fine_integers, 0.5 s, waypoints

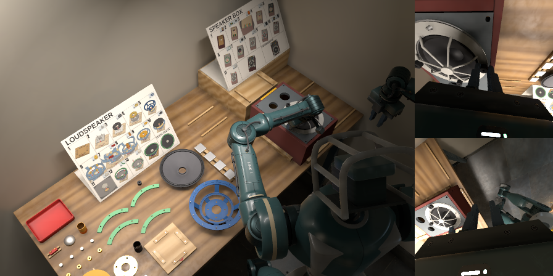R 409 -272 313, -1 -1 -100, -92 -40 1, 26. L 536 -19 167, 33 13 -94, -37 93 0, 16. Base. Camera -392 448 1430, 58 -8 -81, -14 -99 0
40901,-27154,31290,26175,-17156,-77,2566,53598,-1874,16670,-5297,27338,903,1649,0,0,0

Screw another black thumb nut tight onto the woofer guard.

40906,-27151,31288,26175,-17155,-77,2566,53596,-1874,16630,-5314,27349,836,3149,-2,1,3
